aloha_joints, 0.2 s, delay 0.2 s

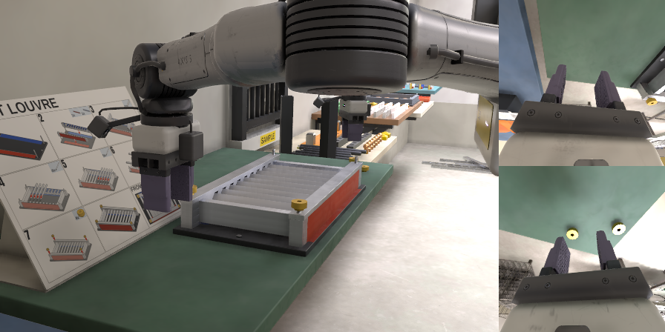R joints 97 93 -105 105 88 -82 -13, 375 -569 100, 0 0 -100, 42 -91 0, 45. L joints 104 58 -109 102 96 -81 36, 520 341 151, 0 0 -100, -11 -99 0, 48. Torso joints 270. Base. Camera 199 1008 365, 29 -93 -23, -95 -30 2
[1.808, 1.007, -1.905, 1.772, 1.673, -1.417, 0.625, 0.51, 1.692, 1.614, -1.841, 1.832, 1.531, -1.429, -0.218, 0.48, 0.270, 0.000, 0.000, 0.000]

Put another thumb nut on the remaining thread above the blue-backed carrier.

[1.809, 1.007, -1.906, 1.772, 1.673, -1.418, 0.624, 0.51, 1.613, 1.596, -1.855, 1.558, 1.575, -1.332, -0.420, 0.48, 0.270, 0.000, 0.000, 0.000]
